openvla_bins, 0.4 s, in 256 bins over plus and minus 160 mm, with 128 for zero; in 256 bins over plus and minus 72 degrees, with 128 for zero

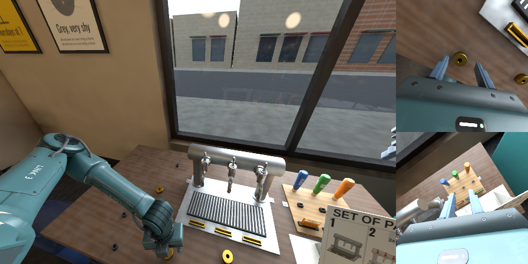R 513 66 335, 31 52 80, 82 29 -50, 31. L -101 394 446, 1 86 52, 100 -4 6, 61. Base. Head 15 30. Camera 607, 0 -86 -51

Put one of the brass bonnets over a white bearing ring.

128 128 128 128 128 128 72 125 139 134 128 128 128 123 128 128 128 128 128
